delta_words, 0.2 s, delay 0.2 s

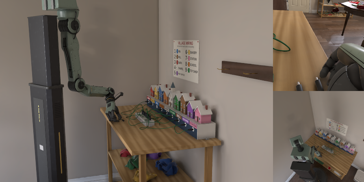R -145 609 2223, 44 88 -15, -32 0 -95, 24, tips 22 26 129, 22 86 130, 8 53 90, -13 48 80. Base. Camera 613, 0 17 99, 100 2 0

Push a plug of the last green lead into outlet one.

R down 6 tipaway 0 close 4t500504500i501496500m500500500r500500500
